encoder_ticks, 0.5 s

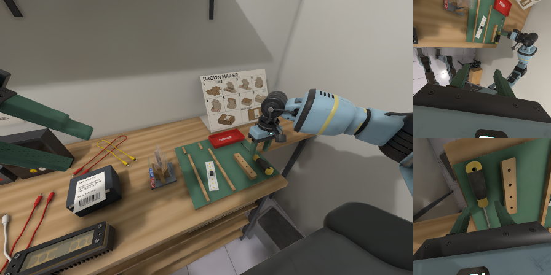R joints 115 64 -89 101 -91 89 -144, 498 -381 64, -1 0 -100, -1 100 0, 55. L joints 140 53 -79 117 131 -68 -110, 393 97 338, 1 -68 -73, 0 -73 68, 55. Torso joints 404. Base. Head -21 39. Camera 195 -31 469, 72 -28 -63, -36 -93 0
3353,2781,1032,3194,1015,3061,407,55,3643,2648,1146,3379,3539,1277,797,55,404,0,0,2048,1808,2494

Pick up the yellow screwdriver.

3306,2766,1020,3172,985,3010,400,55,3642,2648,1146,3379,3539,1277,796,55,404,0,0,2048,1808,2494
